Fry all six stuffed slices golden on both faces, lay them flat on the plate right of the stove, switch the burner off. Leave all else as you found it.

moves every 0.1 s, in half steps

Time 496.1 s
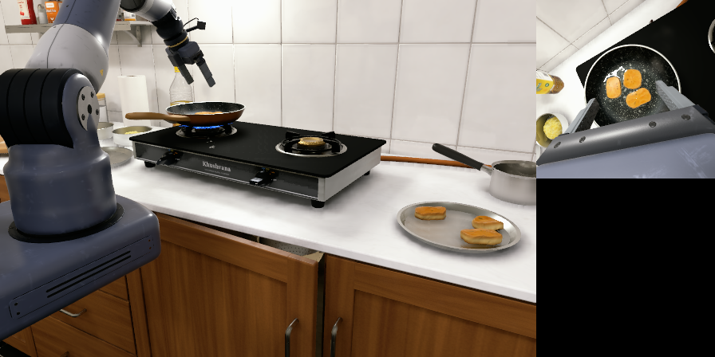C519 R450537573536587534569500428104e427468469

hold
hold
hold
hold
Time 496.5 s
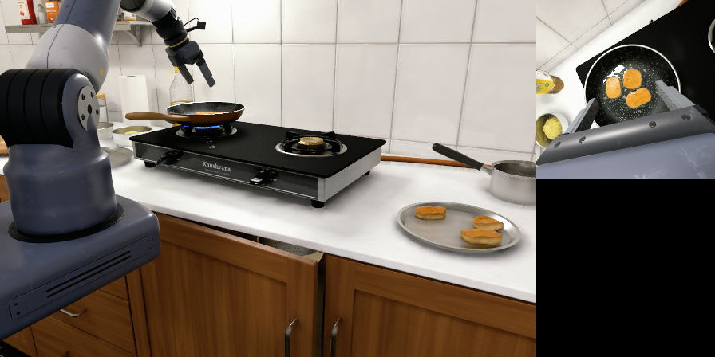C519 R450537573536587534569500428104e427468469

hold
hold
hold
hold
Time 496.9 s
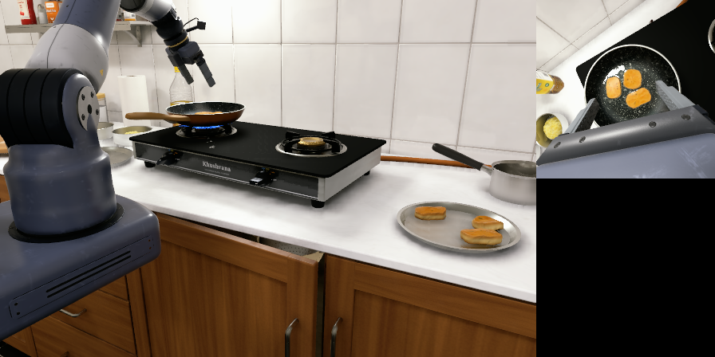C519 R450537573536587534569500428104e427468469

hold
hold
hold
hold
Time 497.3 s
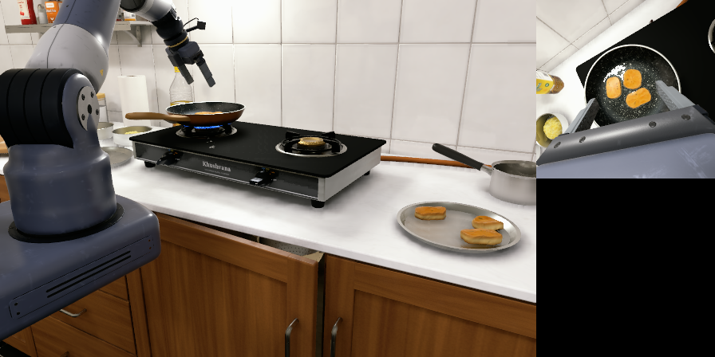C519 R450537573536587534569500428104e427468469

hold
hold
hold
hold
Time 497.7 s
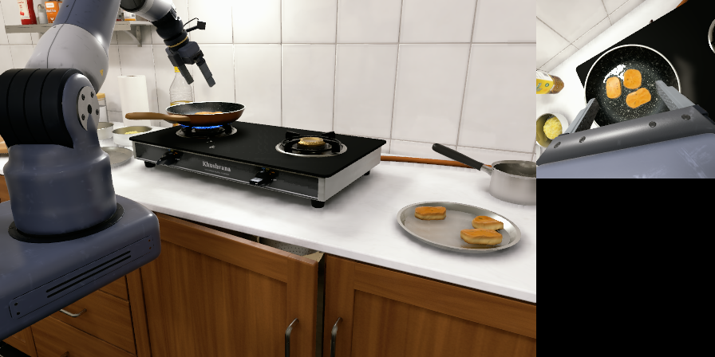C519 R450537573536587534569500428104e427468469

hold
hold
hold
hold
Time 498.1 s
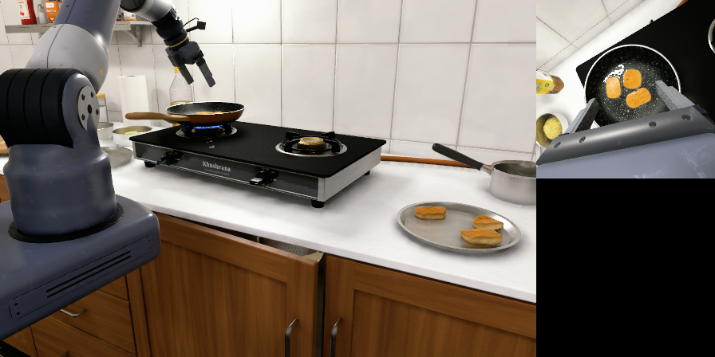C519 R450537573536587534569500428104e427468469

hold
hold
hold
hold
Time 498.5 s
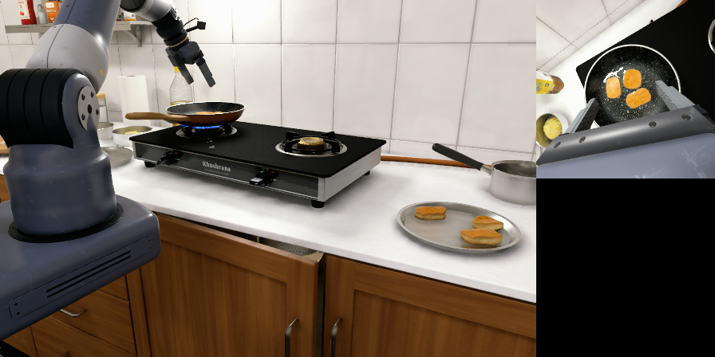C519 R450537573536587534569500428104e427468469

hold
hold
hold
hold
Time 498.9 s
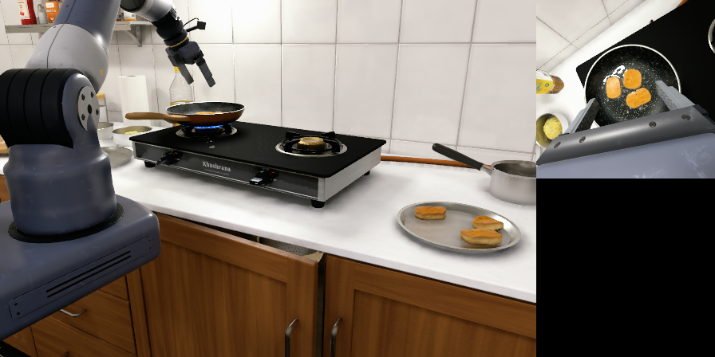C519 R450537573536587534569500428104e427468469

hold
hold
hold
hold
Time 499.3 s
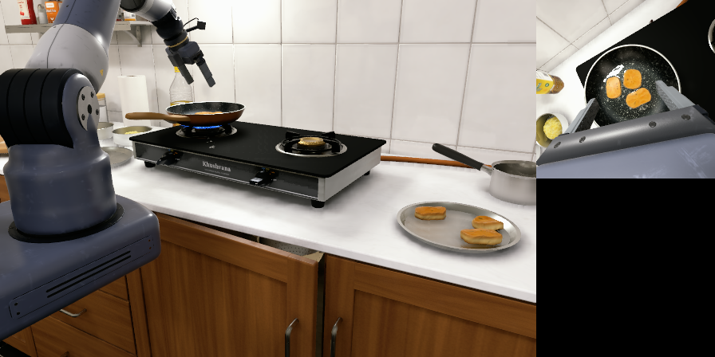C519 R450537573536587534569500428104e427468469

hold
hold
hold
hold
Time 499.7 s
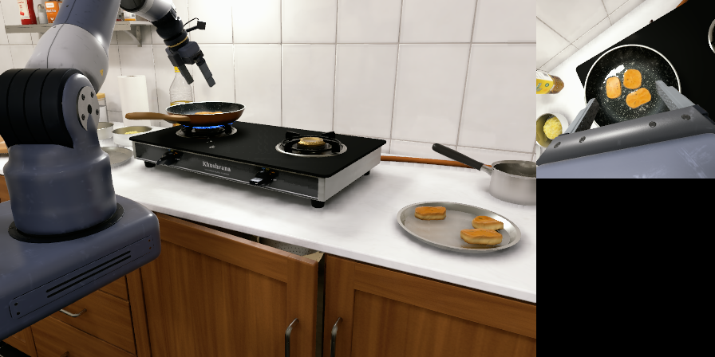C519 R450537573536587534569500428104e427468469

hold
hold
hold
hold
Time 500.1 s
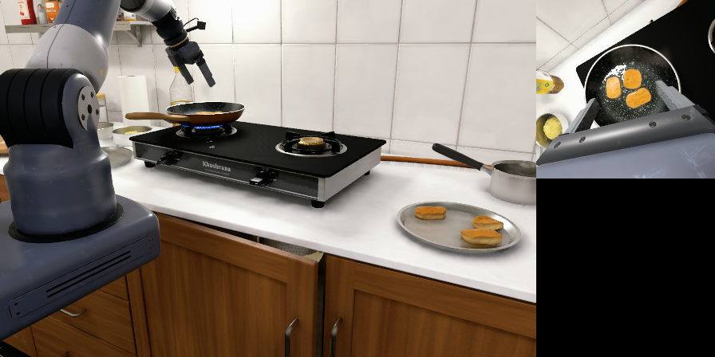C519 R450537573536587534569500428104e427468469

hold
hold
hold
hold
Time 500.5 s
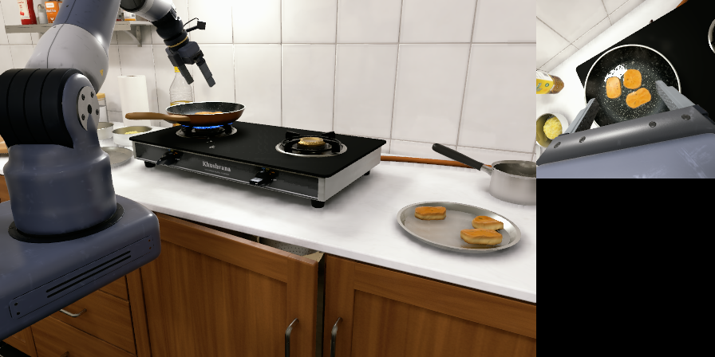C519 R450537573536587534569500428104e427468469

hold
hold
hold
hold
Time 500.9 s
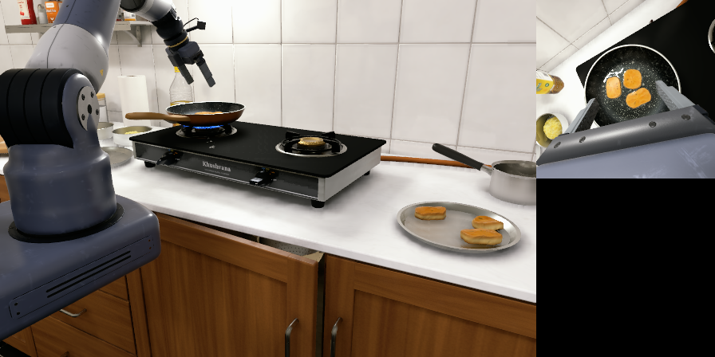C519 R450537573536587534569500428104e427468469

hold
hold
hold
hold
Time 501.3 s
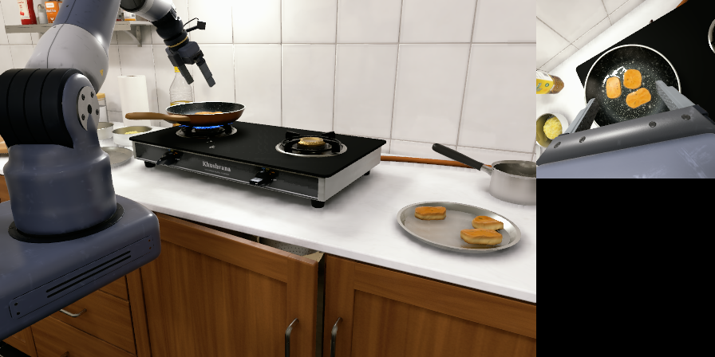C519 R450537573536587534569500428104e427468469

hold
hold
hold
hold
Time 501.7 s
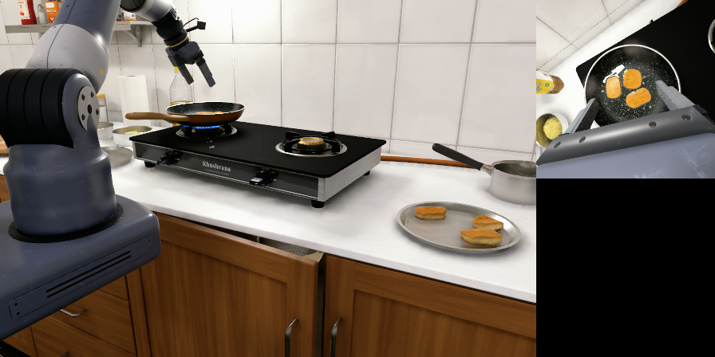C519 R450537573536587534569500428104e427468469

hold
hold
hold
hold
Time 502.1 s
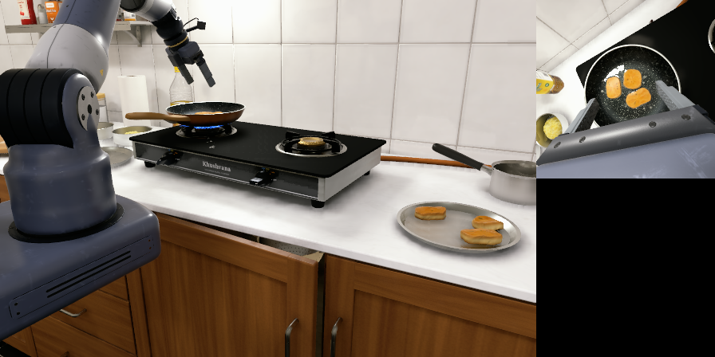C519 R450537573536587534569500428104e427468469

hold
hold
hold
hold
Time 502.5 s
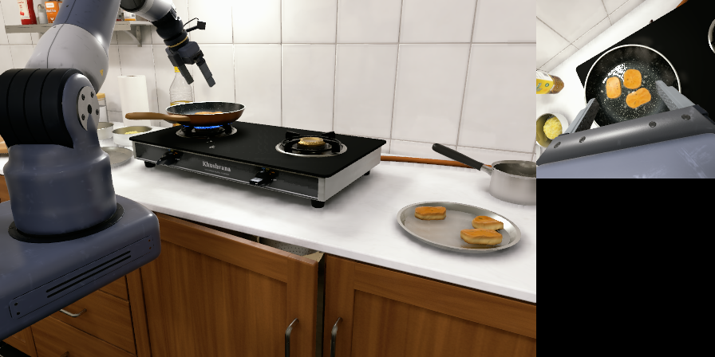C519 R450537573536587534569500428104e427468469

hold
hold
hold
hold
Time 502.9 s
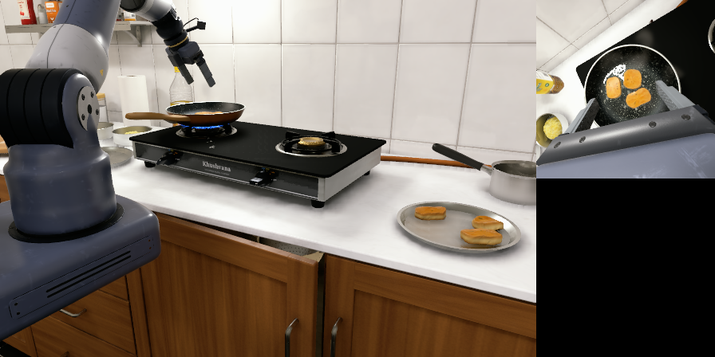C519 R450537573536587534569500428104e427468469

hold
hold
hold
hold
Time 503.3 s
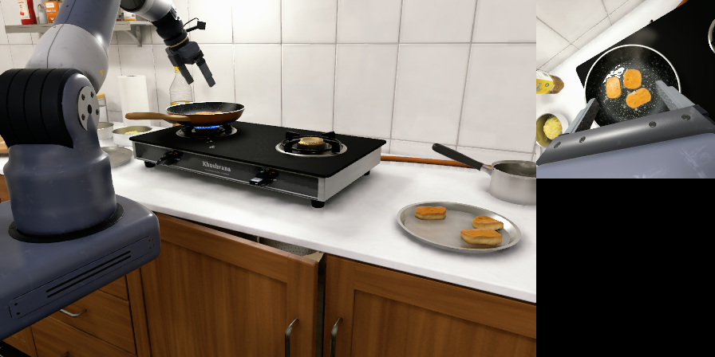C519 R450537573536587534569500428104e427468469

hold
hold
hold
hold
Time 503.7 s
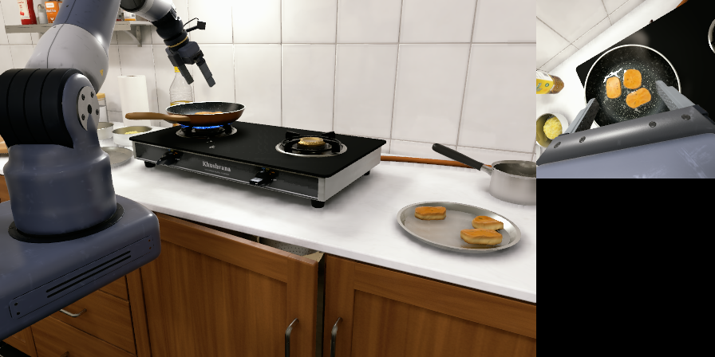C519 R450537573536587534569500428104e427468469

hold
hold
hold
hold
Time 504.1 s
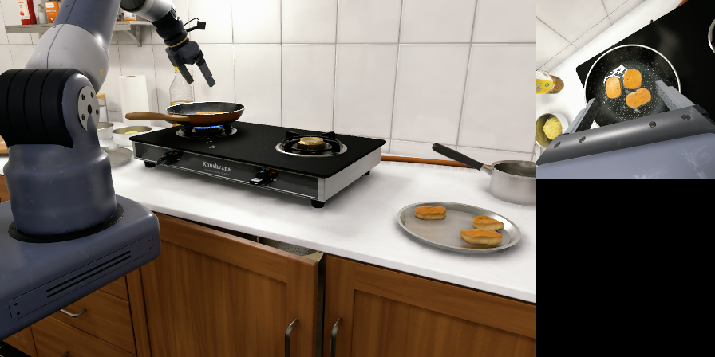C519 R450537573536587534569500428104e427468469

hold
hold
hold
hold
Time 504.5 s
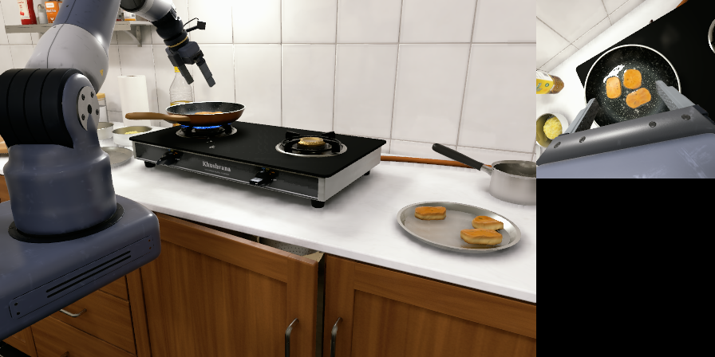C519 R450537573536587534569500428104e427468469

hold
hold
hold
hold
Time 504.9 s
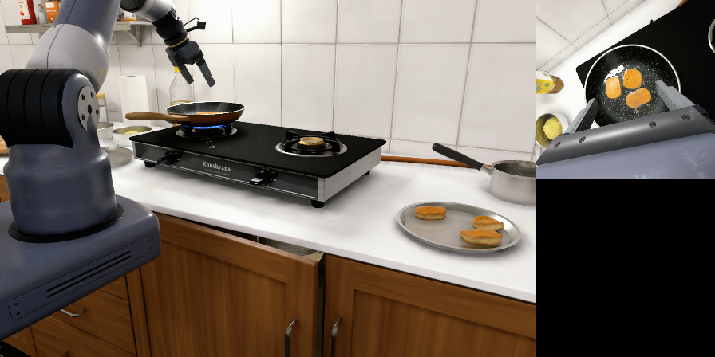C519 R450537573536587534569500428104e427468469

hold
hold
hold
hold
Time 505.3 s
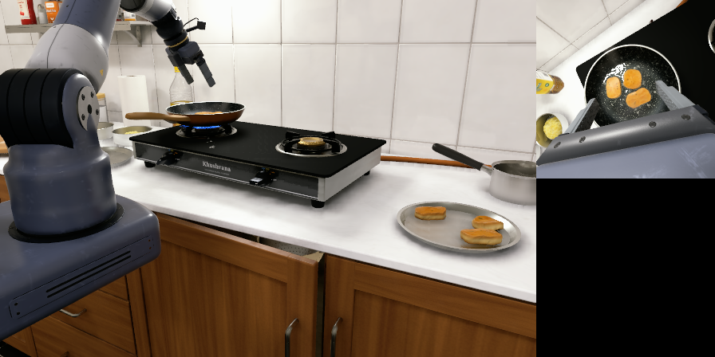C519 R450537573536587534569500428104e427468469

hold
hold
hold
hold
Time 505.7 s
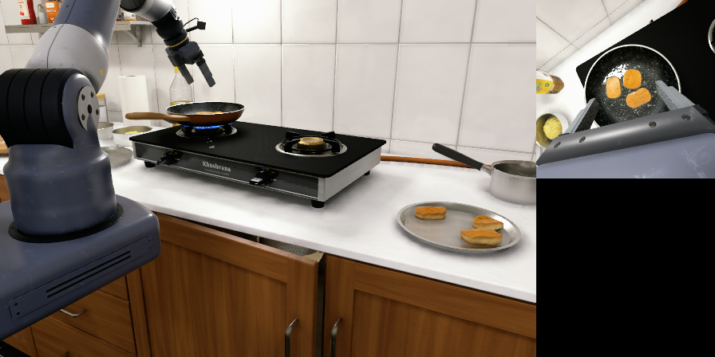C519 R450537573536587534569500428104e427468469

hold
hold
hold
hold
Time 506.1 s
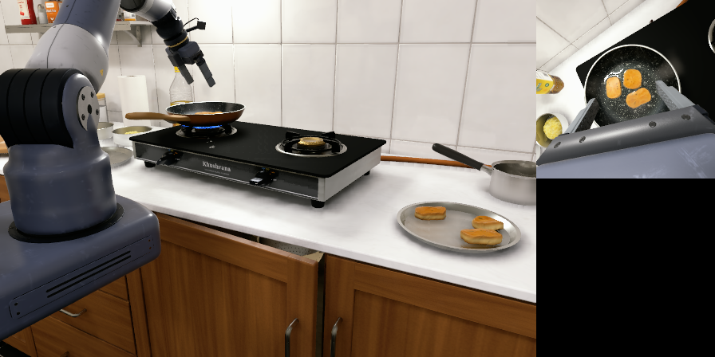C519 R450537573536587534569500428104e427468469

hold
hold
hold
hold
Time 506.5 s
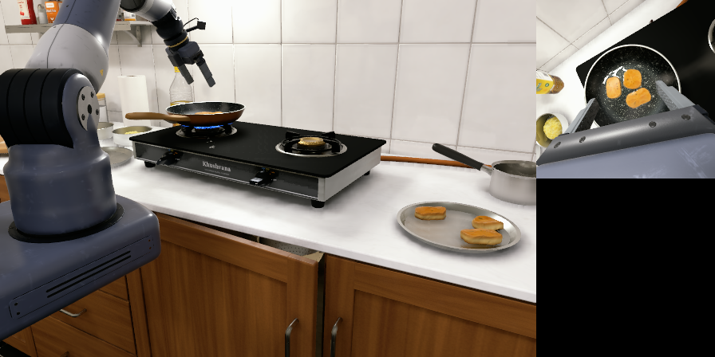C519 R450537573536587534569500428104e427468469

hold
hold
hold
hold
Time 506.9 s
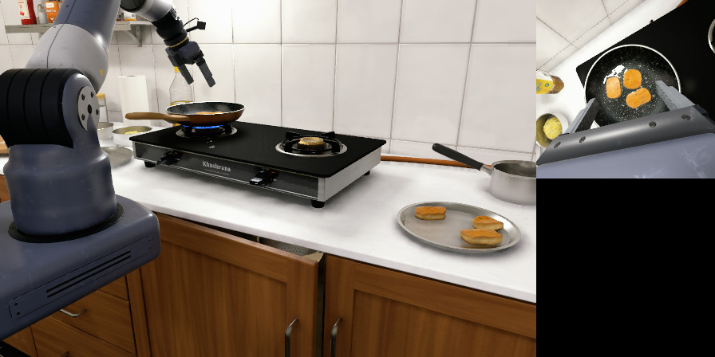C519 R450537573536587534569500428104e427468469

hold
hold
hold
hold
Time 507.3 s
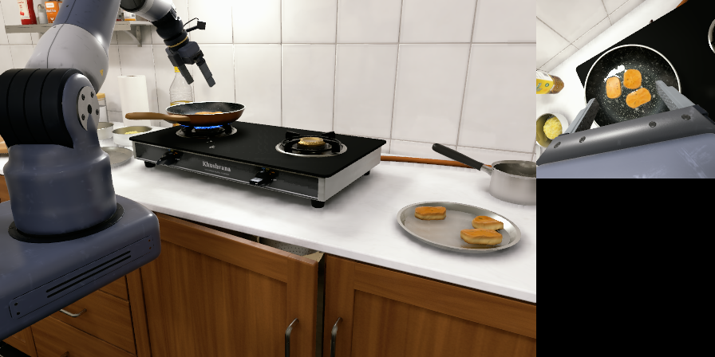C519 R450537573536587534569500428104e427468469

hold
hold
hold
hold
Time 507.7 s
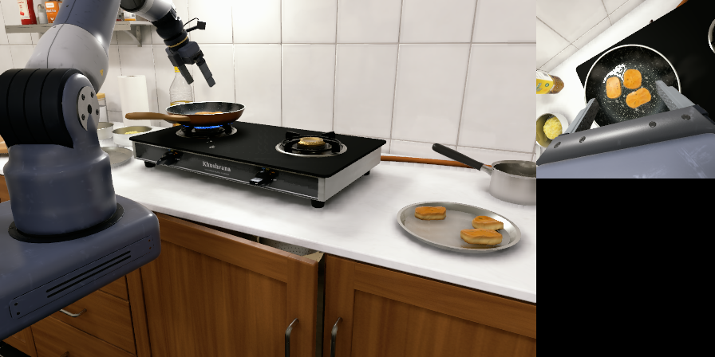C519 R450537573536587534569500428104e427468469

hold
hold
hold
hold
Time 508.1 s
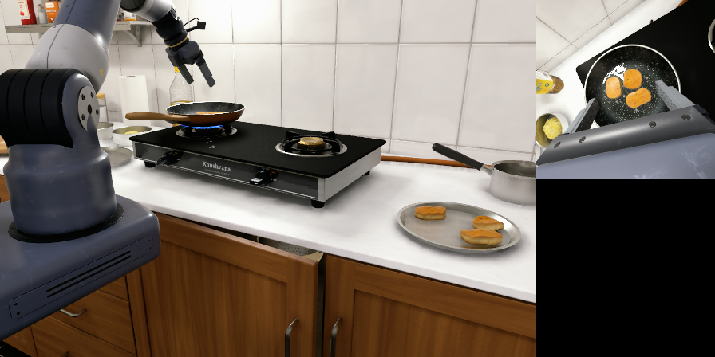C519 R450537573536587534569500428104e427468469

hold
hold
hold
hold
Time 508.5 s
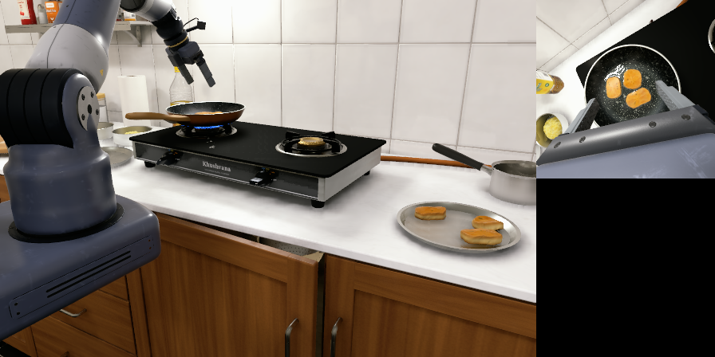C519 R450537573536587534569500428104e427468469

hold
hold
hold
hold
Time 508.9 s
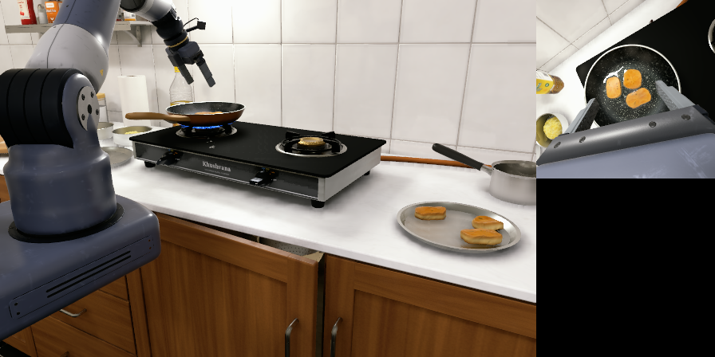C519 R450537573536587534569500428104e427468469

hold
hold
hold
hold
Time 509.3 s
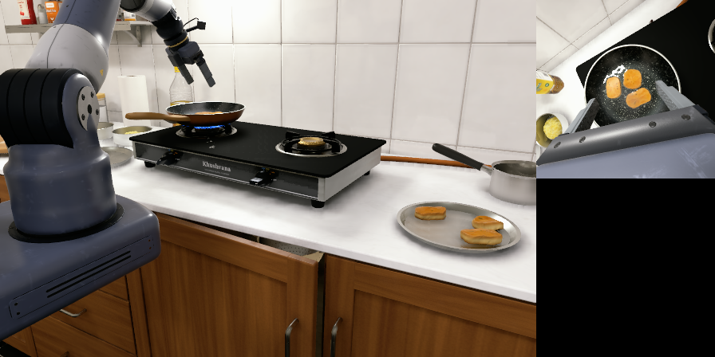C519 R450537573536587534569500428104e427468469

hold
hold
hold
hold
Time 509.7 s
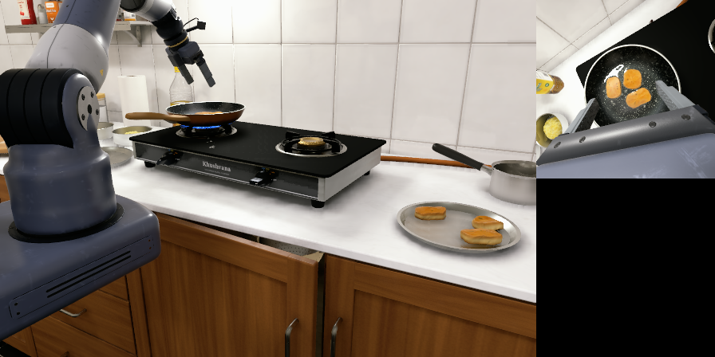C519 R450537573536587534569500428104e427468469

hold
hold
hold
hold
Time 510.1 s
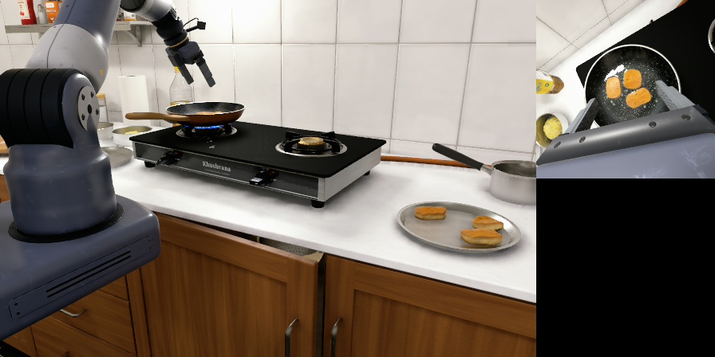C519 R450537573536587534569500428104e427468469

hold
hold
hold
hold
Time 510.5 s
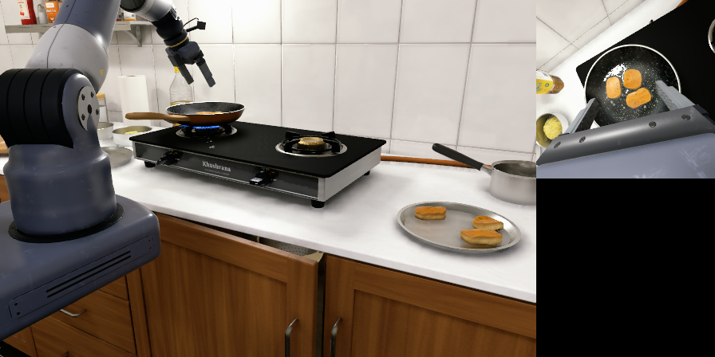C519 R450537573536587534569500428104e427468469

hold
hold
hold
hold
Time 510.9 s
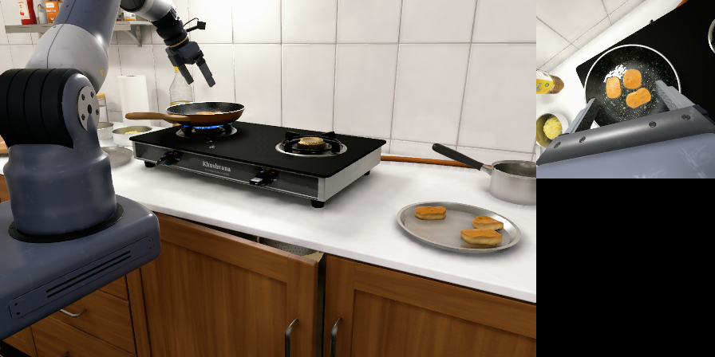C519 R450537573536587534569500428104e427468469

hold
hold
hold
hold
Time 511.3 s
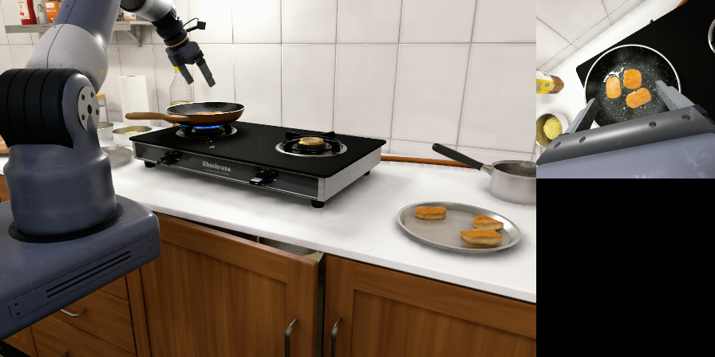C519 R450537573536587534569500428104e427468469

hold
hold
hold
hold
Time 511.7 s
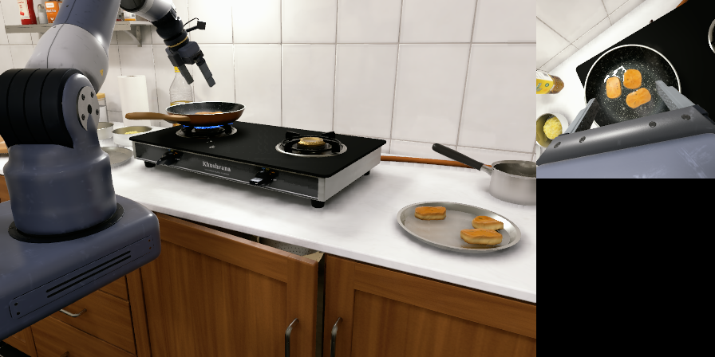C519 R450537573536587534569500428104e427468469

hold
hold
hold
hold
